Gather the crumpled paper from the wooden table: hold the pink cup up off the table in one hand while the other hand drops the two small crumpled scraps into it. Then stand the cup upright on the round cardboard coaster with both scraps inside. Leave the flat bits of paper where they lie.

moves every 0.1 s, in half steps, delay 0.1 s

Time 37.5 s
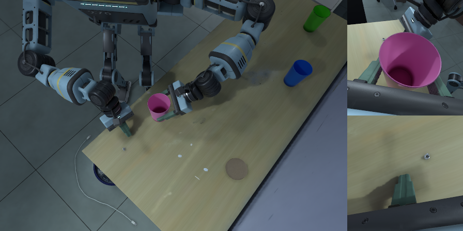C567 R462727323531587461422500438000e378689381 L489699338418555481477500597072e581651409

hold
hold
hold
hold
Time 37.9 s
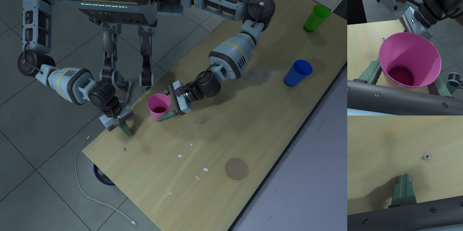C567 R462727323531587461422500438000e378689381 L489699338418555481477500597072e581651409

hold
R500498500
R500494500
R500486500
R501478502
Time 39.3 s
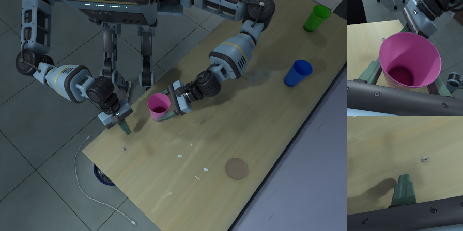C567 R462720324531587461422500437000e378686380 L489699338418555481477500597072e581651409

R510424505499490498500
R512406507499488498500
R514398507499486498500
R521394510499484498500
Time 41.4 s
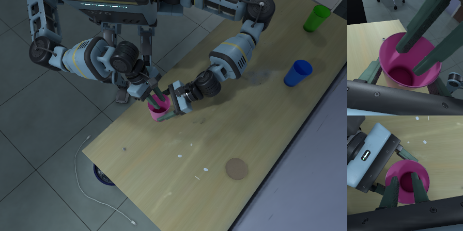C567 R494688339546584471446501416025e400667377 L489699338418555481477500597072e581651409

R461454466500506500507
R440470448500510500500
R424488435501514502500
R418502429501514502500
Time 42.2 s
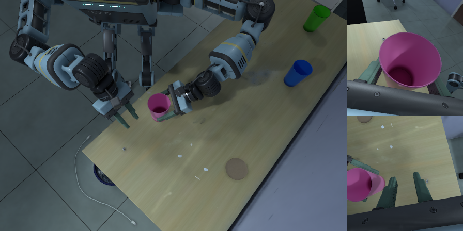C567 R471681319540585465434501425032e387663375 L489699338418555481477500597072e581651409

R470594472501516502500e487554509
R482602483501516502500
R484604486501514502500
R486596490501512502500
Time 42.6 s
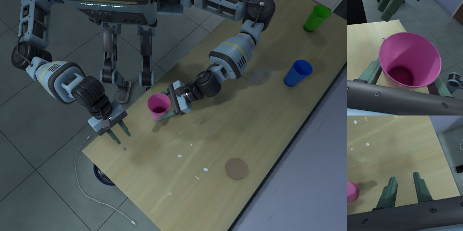C567 R461703310534585461424501435032e383674377 L489699338418555481477500597072e581651409

R489584490500512500500
R493558493498508501500
R495536496500506500500
R499516498
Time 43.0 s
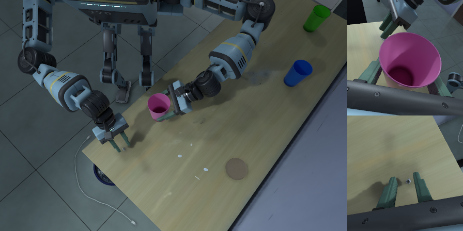C567 R459720308531586458419500441032e382683379 L489699338418555481477500597072e581651409

hold
hold
R501508502
R501516502
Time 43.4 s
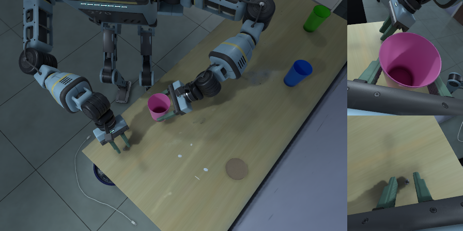C567 R458723308530586458418500443032e382684379 L489699338418555481477500597072e581651409

R501520502
R500516500
R500508500
R500502500
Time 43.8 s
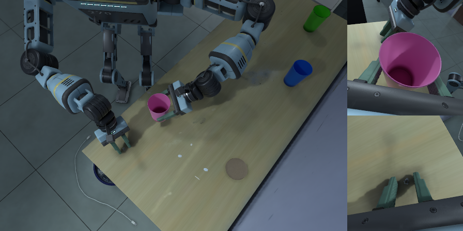C567 R459727308530586458418500443032e383685380 L489699338418555481477500597072e581651409

R500500500500500500497
R500500500500500500496
hold
R500500500500500500497
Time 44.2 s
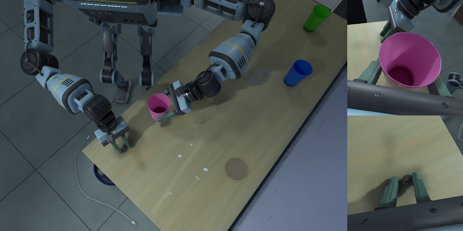C567 R459727308530586458418500443028e383686380 L489699338418555481477500597072e581651409

hold
R500500500500500500497
hold
R500500500500500500497
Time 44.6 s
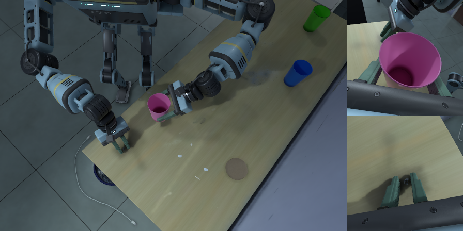C567 R459727308530586458418500443022e383686380 L489699338418555481477500597072e581651409

hold
R500500500500500500497
hold
R500500500500500500497
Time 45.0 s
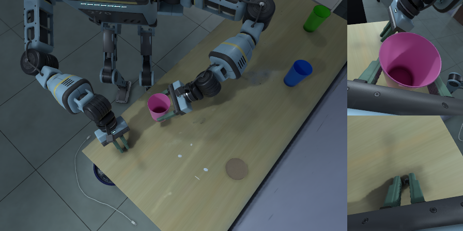C567 R459727308530586458418500443016e383686380 L489699338418555481477500597072e581651409

hold
R500500500500500500497
hold
R500500500500500500497
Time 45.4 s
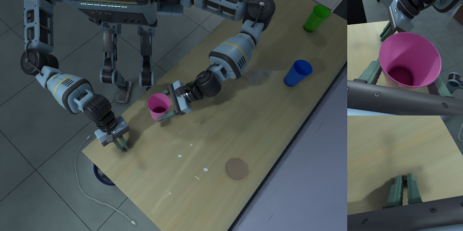C567 R459727308530586458418500443010e383686380 L489699338418555481477500597072e581651409

hold
hold
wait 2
R501488502500498500496
R504470502500496500500
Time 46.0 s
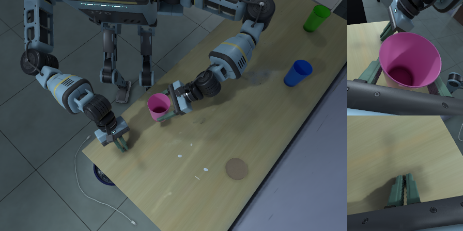C567 R459727308530586458418500443007e383686380 L489699338418555481477500597072e581651409

R506444506498494501500
R511422510498490501509
R512406511500488500500
R515398512500486500500
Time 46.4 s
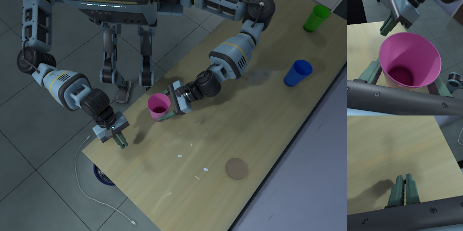C567 R460715309532585459421500439006e382680378 L489699338418555481477500597072e581651409

R516392514499486498500
R519394519499484498509
R533406529500484500500
R549420542500482500500
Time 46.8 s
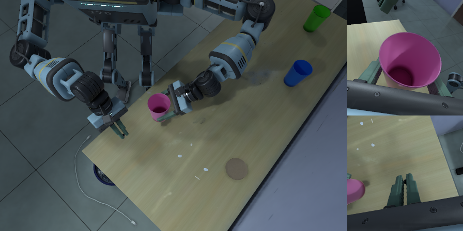C567 R463692312537585462428500430008e383669376 L489699338418555481477500597072e581651409

R566446555499482498500
R576472565499484498500
R582490571500486500500
R583502570500486500500
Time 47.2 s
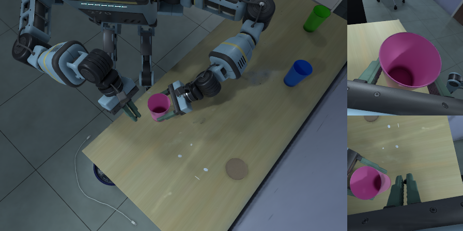C567 R477680324542584467438500422008e391662375 L489699338418555481477500597072e581651409

R575516564499488498500
R560528552499490498500
R533532529
R511528510500498500517
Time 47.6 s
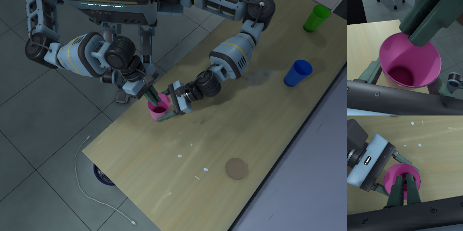C567 R492682336545584470444500417008e400663377 L489699338418555481477500597072e581651409

R501516502
R500506500
hold
hold
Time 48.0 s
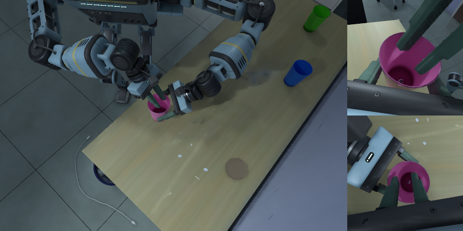C567 R495686339545584470446500416025e401666377 L489699338418555481477500597072e581651409

hold
R499488498
R496474500
R480462506501504502500e491486497
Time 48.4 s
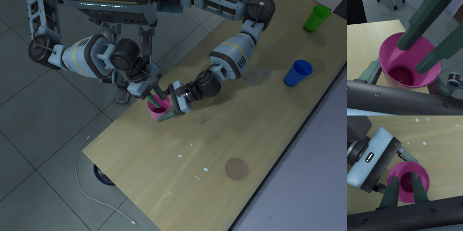C567 R494685339545584470446500416025e401665377 L489699338418555481477500597072e581651409

R459456507503508501500e477488494
R429470512507516503500
R405492516510522505500
R396506520510522505500
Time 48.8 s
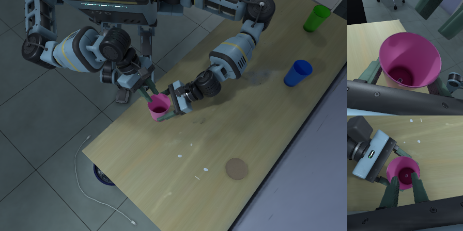C567 R486678341542585469440501420025e395663376 L489699338418555481478500597072e581651409

R394512521510520505500
R397520521508518505500
R397528521508518505500
R400532519512524507500
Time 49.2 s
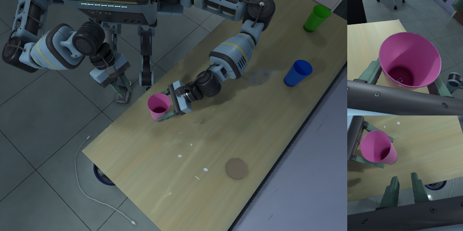C567 R463680345535588469428504430025e377667376 L489699338418555481477500597072e581651409

R403536520514530507540e423508514
R404540521513530506540e417500518
R402544521513528506540e411494524
R402544521513526506540e415500531
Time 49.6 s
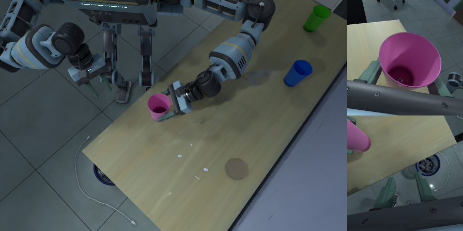C567 R441687349525592470416506447046e359670379 L489699338418555481477500597072e581651409

R403544522512524507540
R404544521510524505535
R404546521510524505500
R404544521510524505500
